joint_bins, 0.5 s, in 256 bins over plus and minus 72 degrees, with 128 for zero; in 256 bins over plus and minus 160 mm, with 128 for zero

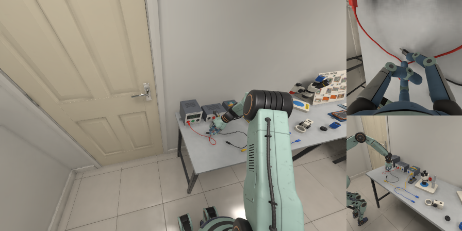R joints 30 49 81 39 52 55, 522 -200 801, 17 40 -90, -35 -83 -43, 21, tips 0 28 102, 11 7 147, -12 7 147. Torso joints 247. Base. Camera 54 192 1498, 70 -16 -70, -22 -98 0

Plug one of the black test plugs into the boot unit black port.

128 128 128 128 128 128 57 128 128 126 134 131 128 121 132 128 128 128 128 128
